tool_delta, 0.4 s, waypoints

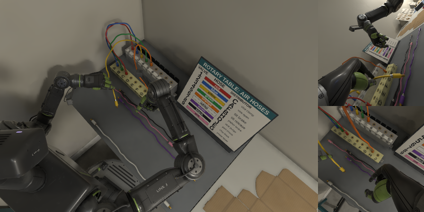R -79 852 374, -62 71 -34, 42 67 62, 13, tips 15 27 124, 15 66 126, 6 44 74, -10 40 66, -21 39 59. L -226 877 500, 58 79 20, -81 58 7, 0, tips 15 -38 126, 16 -55 126, 6 -45 63, -10 -43 56, -22 -42 51. Base. Camera 1034, 1 91 42, 100 -1 0

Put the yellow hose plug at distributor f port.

R513497505500500500499t500500500i500500500m500500500r499500499l501500500 L518454492517499526500t502476491i504521491m500500500r500500500l500501501 B500500500
